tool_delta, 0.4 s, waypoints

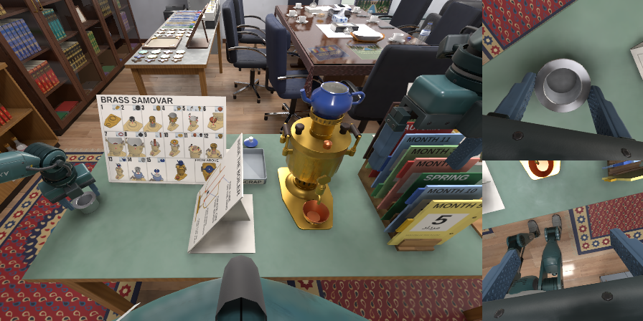R 263 229 233, 0 100 0, 100 0 1, 110. L -487 559 397, -14 98 14, 71 0 71, 64. Base. Head 0 45. Camera 610, 0 70 71, 100 0 0

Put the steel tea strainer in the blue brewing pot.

R500500500 L506499467500500500490 B500500500 E501500
